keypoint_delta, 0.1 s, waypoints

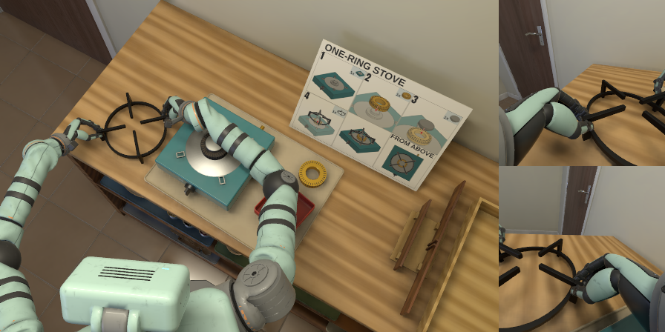R -245 1288 667, -49 87 -13, -25 0 97, 2, tips 14 32 104, 20 47 105, 4 47 105. L -443 1291 620, 68 71 17, 24 0 -97, 2, tips 13 -30 104, 19 -44 106, 5 -45 105. Base. Camera 1340, 0 93 37, 100 0 0

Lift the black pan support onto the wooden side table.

R500499500498500504501500496t503527485i496481491m500490495 L501498499499501505501501496t504471485i498520489m499509495 B500500500
